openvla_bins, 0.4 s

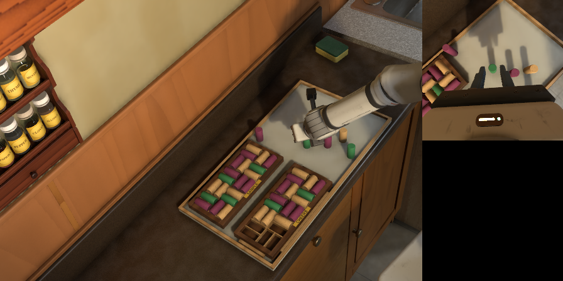R 272 -21 1561, 2 10 99, 97 -24 1, 33. Base. Camera 2174, -14 -66 -74

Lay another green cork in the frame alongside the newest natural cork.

129 127 130 132 125 130 76 128 128 128
